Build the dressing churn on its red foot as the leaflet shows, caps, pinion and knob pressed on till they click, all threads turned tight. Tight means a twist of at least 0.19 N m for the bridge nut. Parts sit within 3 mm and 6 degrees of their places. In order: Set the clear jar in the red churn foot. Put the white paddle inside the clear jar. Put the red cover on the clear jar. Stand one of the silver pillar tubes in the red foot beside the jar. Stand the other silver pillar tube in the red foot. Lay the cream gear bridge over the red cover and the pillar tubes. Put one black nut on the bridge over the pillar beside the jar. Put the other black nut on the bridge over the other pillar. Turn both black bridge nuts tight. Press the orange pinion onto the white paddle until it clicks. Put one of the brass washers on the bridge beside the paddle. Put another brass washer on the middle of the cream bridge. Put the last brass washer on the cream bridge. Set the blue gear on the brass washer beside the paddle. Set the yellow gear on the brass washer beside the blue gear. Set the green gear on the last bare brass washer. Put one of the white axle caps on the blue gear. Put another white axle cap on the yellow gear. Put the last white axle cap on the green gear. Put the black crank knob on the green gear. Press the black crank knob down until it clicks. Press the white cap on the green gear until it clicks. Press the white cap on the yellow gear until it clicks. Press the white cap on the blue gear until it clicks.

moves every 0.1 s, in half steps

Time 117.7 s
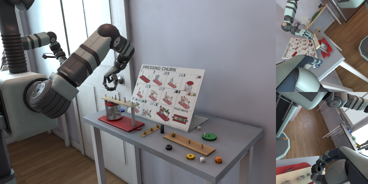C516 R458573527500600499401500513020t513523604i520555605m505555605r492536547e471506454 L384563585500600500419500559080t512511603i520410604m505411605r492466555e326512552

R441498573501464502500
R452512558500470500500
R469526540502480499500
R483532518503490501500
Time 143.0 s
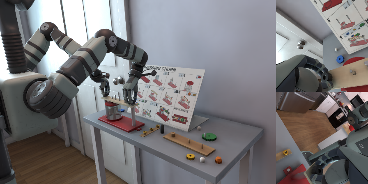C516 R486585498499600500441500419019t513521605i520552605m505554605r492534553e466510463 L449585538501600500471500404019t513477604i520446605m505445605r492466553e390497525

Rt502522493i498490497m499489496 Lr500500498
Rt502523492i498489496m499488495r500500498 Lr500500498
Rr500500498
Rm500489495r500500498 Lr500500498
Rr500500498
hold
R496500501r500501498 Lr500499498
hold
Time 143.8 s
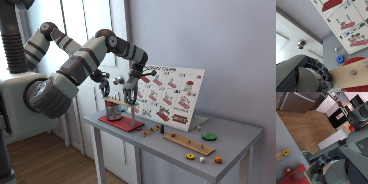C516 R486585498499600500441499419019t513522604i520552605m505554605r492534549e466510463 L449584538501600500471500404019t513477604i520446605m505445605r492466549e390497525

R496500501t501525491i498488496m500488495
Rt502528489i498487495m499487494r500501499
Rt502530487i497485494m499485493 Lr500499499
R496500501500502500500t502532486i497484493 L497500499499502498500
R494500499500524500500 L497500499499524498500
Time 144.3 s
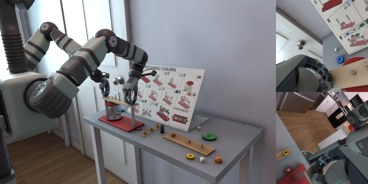C516 R486585498499600500439499421018t513522604i520552605m505554605r492536547e466510463 L449585538501600500469500405019t513477604i520446605m505445605r492464547e390497525

R494500499500554500500m500484492 L497498499500554500500
R494500499501582502500 L497500499500582500500t503476491m500511496r500499500
R496500501501602502500 L497500499498602501500
R496498501500610500500 L497500499498610501500t503474490i498514495m500511495e402538599
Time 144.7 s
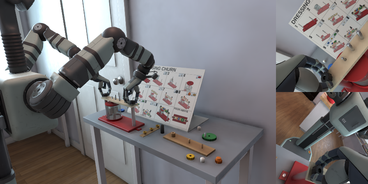C516 R486585498499600500404499473018t512522604i520551605m506554605r492536547e475509452 L449584538500600499418500442018t513477604i520446605m505445605r492464547e375497537

R497498499500608500500t504531487i497486495m498485493r500501499 L500500500500610500500m500512495
R497500499503608501500t503524491i498490496m498488495e525482404 L500500500500610500500
R497500499503608501500t503523492m499489495 L499500498500612500500t504470487i497516494m500513494
R499500498500610500500t503525491i498488496m500488495 L501500497499614498500t504468485m499514493
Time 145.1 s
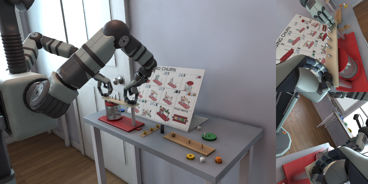C516 R485585498500600501415499552019t512522604i520552605m505554605r492537547e480505431 L449584538500600499402500520018t513477604i520446605m505445605r492463547e361507552

R499500498500612500500t503527489i498488495m500487494 L501500497497614499500
R499500498503612501500t504530487i498486494m500485493 L499498498500612500500
R499500498503612501500t504532486i498485494m500484492 L502500499500612500500t503469486i497517494
R501500497500610500500e475474476 L501500497500612500500
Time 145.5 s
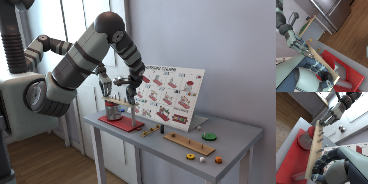C516 R485585499500600501481499598018t511523604i520552605m506555605r492537546e477499416 L449584538500600499449501586018t515476604i520445606m504446604r492463547e369511553

R499500498500612500500t505530487m499482492 L501500497500614500500
R499500496500612500500t506530487e453458541 L501500497500612500500
R499500496500612500500t506527489i497486495m498483493e461470564 L501500497502610499500t501472488i498517494m501512495
R498500497500600500500t503513497i498493498m498492497e465480578 L499500496503600501500t500487496i499508498m501506498
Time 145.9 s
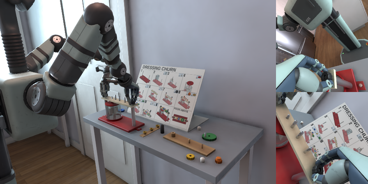C516 R486585499501600501559499580018t511523604i520553605m507556606r492537546e469492422 L449585538500600499529501596018t515476604i520445606m504445605r492463547e390512543

R498500497500584500500t499500500i500499500m499499500 L499500496503584501500t500501500i500501500m500501500
R497500495499534498500t499499500i500500499m500500499 L499498496503532501500i500499500m499500500
R497500495497472499500m500500499 L498498497503470501500t500501500m499499500
R497500495498428501500t499499499i499499499m500500499 L501498497501428502500
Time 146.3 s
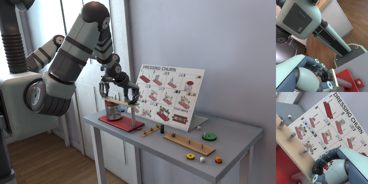C516 R485585499501600500566499575023t511522604i521556605m507558606r492537546e466490428 L449585538499600500537500593022t515478604i520443606m503444605r492463547e396512537

R498498497498406501500t499498500i499499500m500500499 L501498497500408500500t500501500i499499500m500498500
R496498498497396499500t500494500i499503500m500504500r500499501e564558424 L498498497502398499500t499506500i499494500m500494500r500501501
R494498499499388498500t501494501i499506500m499506500r500498505 L494496499502392499500t499507500i500492499m501493500r500501504
R497498499500386500500i499506499m499506499r500498506 L496496501500390500500t498506500i500495499m502495500r500501504e403506553
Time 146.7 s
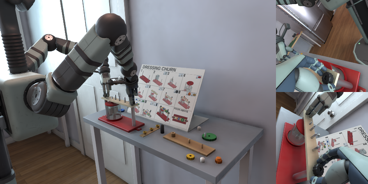C516 R485585498501600500494500600033t511517604i520561606m506563605r492535549e479501412 L449584538499600500461500592034t514484604i519437606m504438605r492465549e378511549

R500498500500386500500t501498501m499502500r500498506 L498498501500388500500t499502500i501499499m502498500r500501505
R501500502500386500500t501500500i500501500m499499500r500499504 L498500501502388499500t499499500r500501504
R500500500500388500500r500500503 L498498501502388499500r500501504
R499500498500388500500 L498498501502388499500
